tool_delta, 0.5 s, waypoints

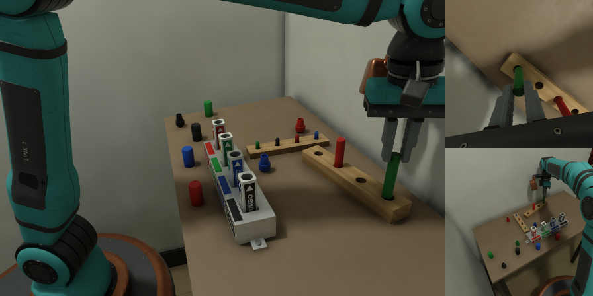R 256 283 438, 0 100 0, -97 0 23, 16. Camera 402, -4 49 87, 100 9 0

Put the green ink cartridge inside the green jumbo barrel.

R480595428500500500498
